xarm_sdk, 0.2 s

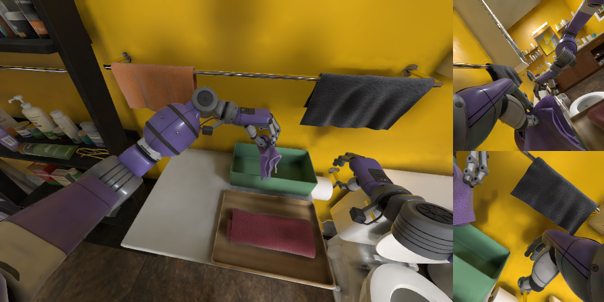R 510 -287 157, 55 0 -84, 84 1 55, 44, tips 15 17 124, 24 76 125, 6 77 125, -10 40 66. L 536 -61 231, 2 -55 -84, -3 84 -55, 5, tips 20 -34 125, 24 -54 126, 6 -53 125, -10 -43 56. Base. Head 9 45. Camera 174 13 534, 70 11 -70, 16 -99 0
right.set_servo_cartesian([509.6, -286.5, 157.0, 146.8, 0.1, 90.5])
right.set_gripper_position(390)
right.move_thumb(14.7, 17.4, 124.2)
right.move_index(23.7, 76.2, 125.1)
right.move_middle(6.1, 76.6, 125.4)
right.move_ring(-9.8, 40.1, 66.1)
left.set_servo_cartesian([536.1, -61.0, 230.7, -146.8, -0.1, -177.7])
left.set_gripper_position(43)
left.move_thumb(20.4, -33.8, 125.3)
left.move_index(24.4, -54.4, 126.1)
left.move_middle(6.0, -52.9, 124.8)
left.move_ring(-10.0, -42.9, 55.9)
base.move(0.0, 0.0, 0.0)
head.move(9.2, 44.6)

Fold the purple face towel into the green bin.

right.set_servo_cartesian([509.5, -286.8, 157.0, 146.8, 0.1, 90.5])
right.set_gripper_position(389)
right.move_thumb(14.9, 17.2, 124.2)
right.move_ring(-9.8, 40.0, 66.2)
left.set_servo_cartesian([536.1, -61.2, 230.8, -146.8, -0.1, -177.8])
left.set_gripper_position(0)
left.move_thumb(17.1, -55.8, 117.1)
left.move_index(21.3, -42.3, 121.3)
left.move_middle(5.9, -44.5, 120.3)
left.move_ring(-10.0, -43.0, 56.5)
base.move(2.6, -3.4, 0.0)
head.move(9.3, 44.6)
